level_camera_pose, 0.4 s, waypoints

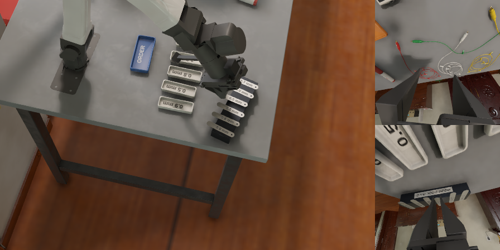R 144 1094 615, 54 81 -25, 43 -1 90, 12. L 185 1031 1240, 39 91 -16, 62 -14 77, 75. Camera 1138, 5 90 43, 100 -5 0
R536773404554581475543499590012 L546758560539591484562486577075

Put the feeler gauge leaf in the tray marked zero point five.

R526762408557580478537499593010
